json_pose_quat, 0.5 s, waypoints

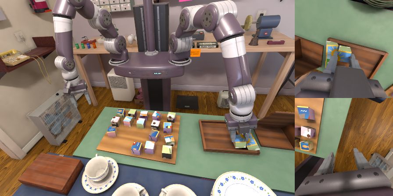R 369 -302 901, 0 0 -100, 46 -89 0, 60. L 441 447 831, -2 22 -98, 6 -97 -22, 38. Base. Camera 894 202 1357, -78 -22 -59, -20 98 -9
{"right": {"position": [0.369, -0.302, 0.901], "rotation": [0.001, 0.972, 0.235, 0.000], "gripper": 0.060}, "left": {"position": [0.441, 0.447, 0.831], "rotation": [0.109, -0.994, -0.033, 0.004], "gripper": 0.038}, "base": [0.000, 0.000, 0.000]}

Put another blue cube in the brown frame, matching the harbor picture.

{"left": {"position": [0.443, 0.451, 0.815], "rotation": [0.112, -0.993, -0.033, 0.002], "gripper": 0.000}}
